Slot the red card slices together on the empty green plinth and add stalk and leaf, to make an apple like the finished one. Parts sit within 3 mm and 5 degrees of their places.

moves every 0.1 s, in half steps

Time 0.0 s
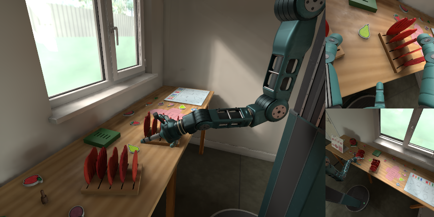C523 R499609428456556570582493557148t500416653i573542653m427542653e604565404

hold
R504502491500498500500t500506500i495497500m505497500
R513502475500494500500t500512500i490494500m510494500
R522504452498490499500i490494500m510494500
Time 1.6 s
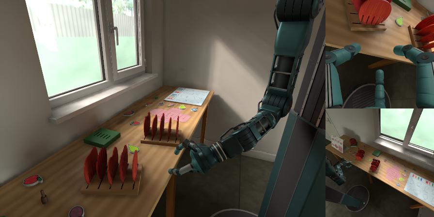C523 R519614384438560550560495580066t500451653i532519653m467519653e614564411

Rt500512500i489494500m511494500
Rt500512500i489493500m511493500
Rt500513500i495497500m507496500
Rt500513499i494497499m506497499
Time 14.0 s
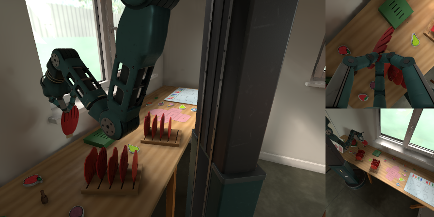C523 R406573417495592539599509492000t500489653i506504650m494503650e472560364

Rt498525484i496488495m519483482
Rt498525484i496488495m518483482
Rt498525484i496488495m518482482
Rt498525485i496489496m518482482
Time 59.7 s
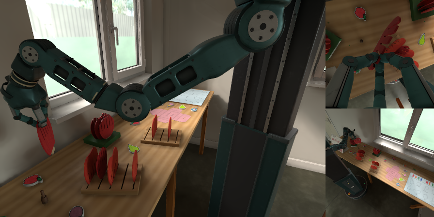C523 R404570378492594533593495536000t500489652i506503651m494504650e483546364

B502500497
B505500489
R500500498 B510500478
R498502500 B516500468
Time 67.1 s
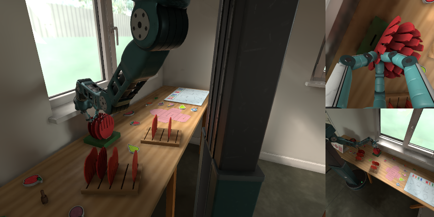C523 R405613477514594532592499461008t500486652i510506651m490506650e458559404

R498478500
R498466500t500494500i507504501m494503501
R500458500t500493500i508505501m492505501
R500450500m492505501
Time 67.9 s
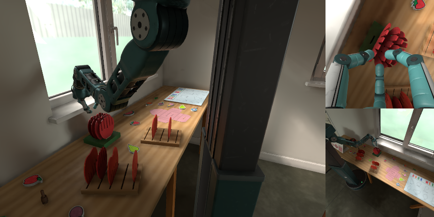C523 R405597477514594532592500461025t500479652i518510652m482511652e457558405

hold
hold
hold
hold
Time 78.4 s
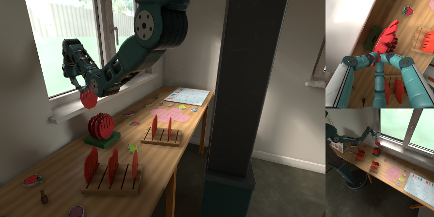C523 R399572478517594529592496460000t500489652i506503651m494504650e448547415

hold
hold
hold
hold
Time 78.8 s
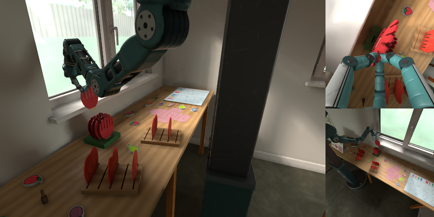C523 R399572478517594529591496460000t500489652i506503651m494504650e449547415

hold
R500498498
hold
hold
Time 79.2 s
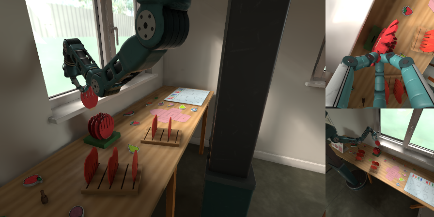C523 R399571478517594529591496460000t500489652i506503651m494504650e449547415

R502520501503500503500
R507544503506498507500
R507570503
R504582501
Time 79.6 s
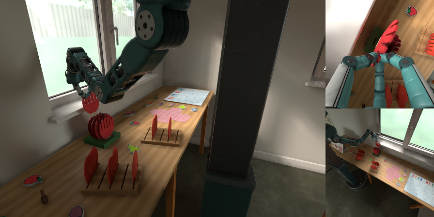C523 R400582479514594532592499460000t500489652i506503651m494504650e452552413

R500590500500500502500
R500594498
R500592498
R500586498
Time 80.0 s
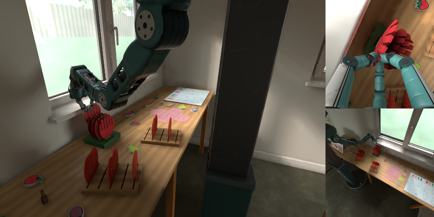C523 R400601479514594532592500460000t500489652i506503651m494504650e456558410

R500568500
R500548500
R500524500
hold
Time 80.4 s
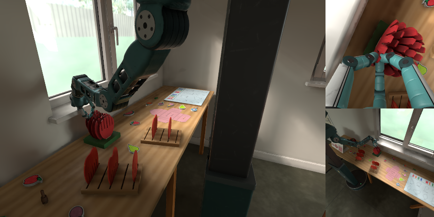C523 R400610479514594532592500460000t500489652i506503651m494504650e457559409

hold
hold
R500500500
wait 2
R500502502
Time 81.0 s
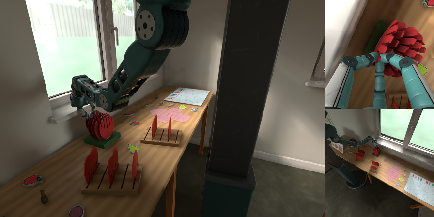C523 R400610479514594532592500460000t500489652i506503651m494504650e457559409

hold
R502502500
R500504500
R500506500
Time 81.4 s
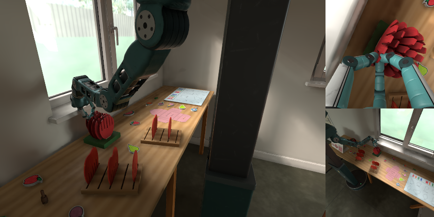C523 R400611479514594532592500460000t500489652i506503651m494504650e457559409

R500506500
R500506500
R500510500
R500512500
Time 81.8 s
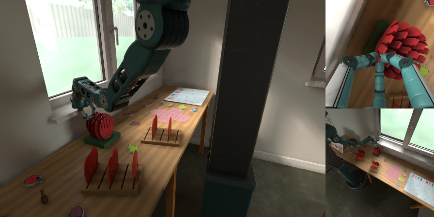C523 R400612479514594532592500460000t500489652i506503651m494504650e457559409

R500512500
R500514500
R500512500
R500510500
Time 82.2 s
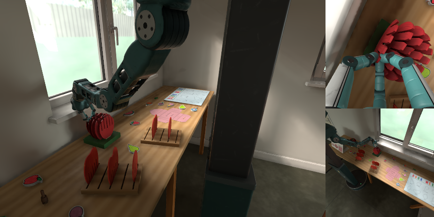C523 R400615479514594532592500460000t500489652i506503651m494504650e457559409

hold
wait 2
Rt500511494i488493492m511494493
Rt500499500i499500500m501500500
Ri501500500m499500500
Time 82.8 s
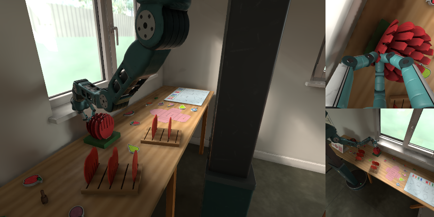C523 R400615479513594532592500460002t500487653i507504652m493504651e457559409

Rt500499500i501501500m498501500
Rt500499499i502501499
Rm498501500
Rt500499500
Rt500499500i501501500m498501500
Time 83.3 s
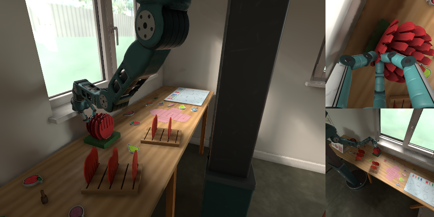C523 R400615479514594532592500460007t500485653i509505651m490505650e457559409

hold
R499498502t500501500
R499490502t500501500m501500500
R498478500
R498466500t500494500i507504501m495503501
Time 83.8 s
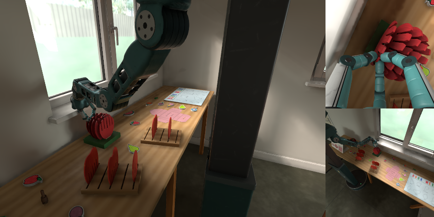C523 R400612479514594532592500460008t500485653i509505651m490506650e457559409

R500458500t500493500i508505501m493504501
R500450500m492504501
R500446500i505503501m495503501
R500450500
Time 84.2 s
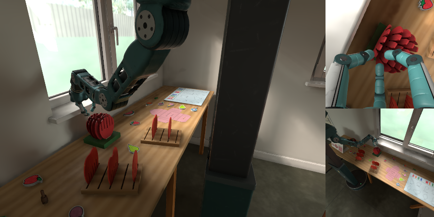C523 R400602479513594532592501460024t500479653i517510652m483510652e456558409

R500460500
R500476500
R500488500
hold
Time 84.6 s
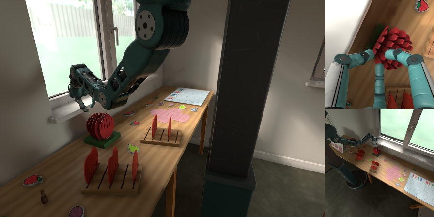C523 R400597479513594532592500460025t500479653i518510652m482510652e456557410

hold
hold
R501508506502500500500t500505500i496498500m503498501
R501516514
R502522518501500498500t500505500i496498500m504498500
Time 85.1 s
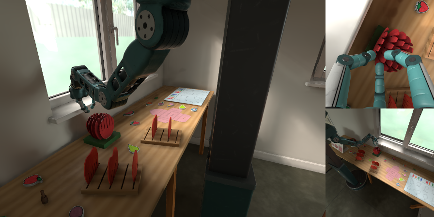C523 R400600481514593533592500460019t500483653i515509652m484509653e456557410

R502520518t500505500i496498500m505497500
R504522518502502500500t500505500i496498500m505497500
R502522518t500505500i496498500
R502520516502502500500t500505500i496497500m505497500
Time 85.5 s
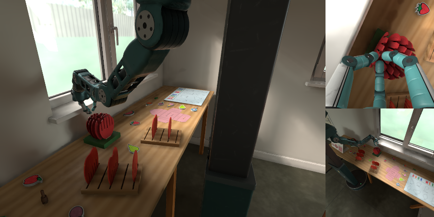C523 R400604485515593533591500459008t500488653i511507652m489506653e455556412

R501518514502500500500t500505500i496497500m505497500
R502516508t500505500i496497500m505497500
R500514502t500505500i495497500m505497500
R502512500i495497500m504498499
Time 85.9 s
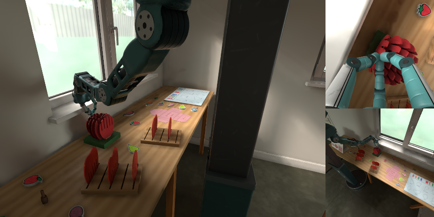C523 R401607486515593534591500459000t500492654i508505653m493504654e455555413

R501508498t500505497i495497497m506496496
R505508497t500506497i494497496m507496496
R507506496
R509504496t500506498i494496497m507496497
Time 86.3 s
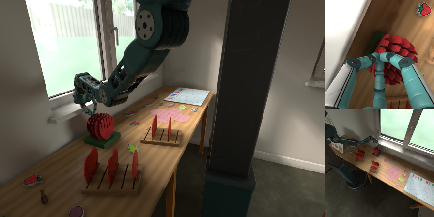C523 R402607486515593534591500459000t500493653i507504653m494503653e456556413

R509502496t500506497m506496497
R507496496
R504486499t500505497m506497497
R500470500t500501498i498499498m502499498
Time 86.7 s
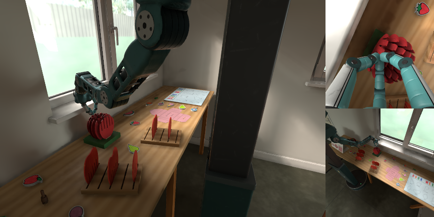C523 R403606485515593534591500459000t500493653i507504653m494504654e457557412

R498456500t500493499i504502499m495503499
R500454500t500489499i508505499m490506499
R500460500t500489500
R500476500t500493500
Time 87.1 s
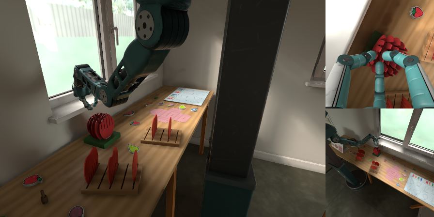C523 R403597485515593534591500460017t500482652i514508652m485508652e456556413

Rt500498500
hold
Rt500501500m501500500
B499500501
B493500509
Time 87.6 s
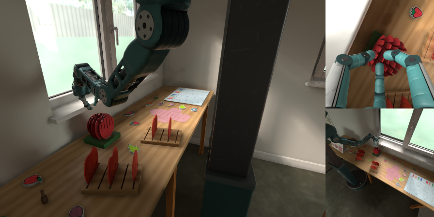C523 R403597485515593534591500459020t500481652i515509652m484509653e456556413

B482500523
R501498498 B468499541
R504494493 B456498556
B448497567
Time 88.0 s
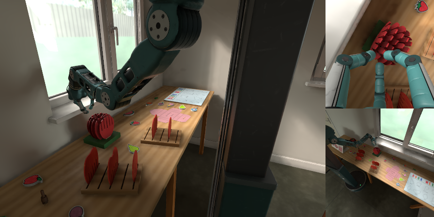C523 R401597470512593535595500469019t500482652i515509652m484509652e462555403

B443496572
R502500500 B442496574
R499502502 B444496570
B450497562
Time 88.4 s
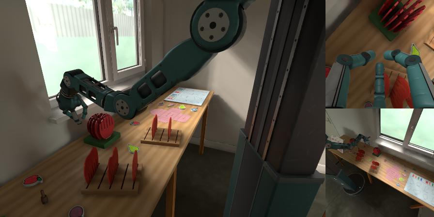C523 R405596437504593537599500489019t500482652i515509652m484509652e478556385

B459498551
R499502502 B470498537
R497504503 B483499521
R495506503
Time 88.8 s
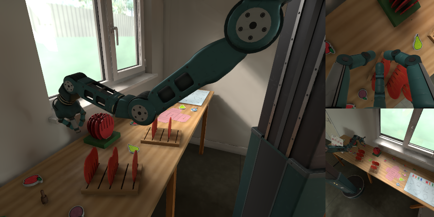C523 R411596420499593538600501501019t500482652i515509652m484509652e489556376

R493506506
R495504503
hold
hold
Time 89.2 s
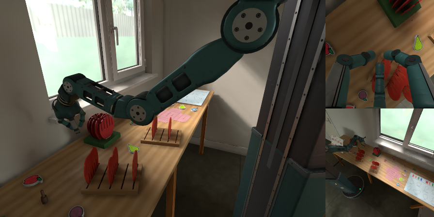C523 R410597421500593537600500501019t500482652i515509652m484509652e489556377

hold
hold
hold
hold
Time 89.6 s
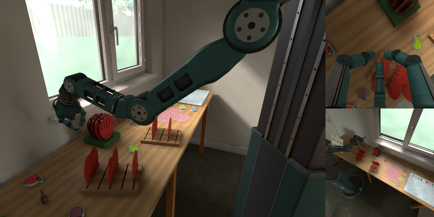C523 R410597421500593537600500501019t500482652i515509652m484509652e489556377

hold
R519502492t500497500i503502500m497502500
R539506481502500500500
R561512470504500499500
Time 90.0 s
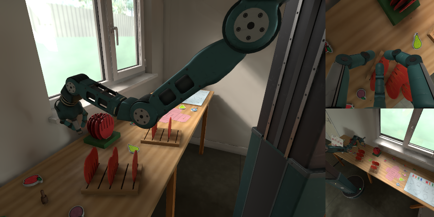C523 R414597420500593538600500501023t500480652i517510652m483510652e492559376

R575514462504500499500
R589518457504500499500
R597520457506502499500
R599524457508502498500
